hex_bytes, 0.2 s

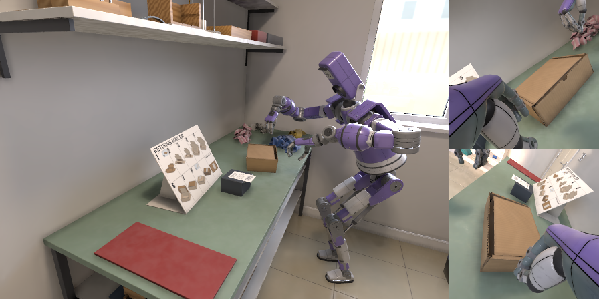R 317 461 1630, 0 100 -1, -63 -1 -78, 0, tips 16 48 122, 22 52 126, 7 48 124, -12 50 122. L 387 481 1260, -24 95 22, 81 31 -49, 34, tips 15 -22 125, 21 -72 126, 4 -71 125, -13 -72 122. Base. Camera 1410, 1 34 94, 100 -2 0

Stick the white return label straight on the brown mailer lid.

800800800800800800FFF8008008008008008008008008008008008006677E37C792F7E07F0A4D800800800800800800800800800800800800800800800
